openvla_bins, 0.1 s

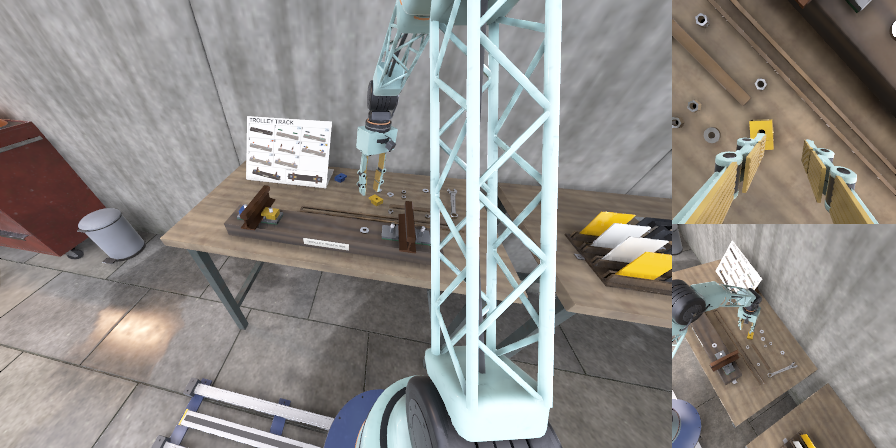R 142 -155 937, -1 75 66, -89 28 -35, 56. Base. Head -20 42. Camera 597, 0 -75 -67

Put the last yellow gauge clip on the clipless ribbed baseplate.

136 127 132 127 120 121 81 128 128 128 128 128
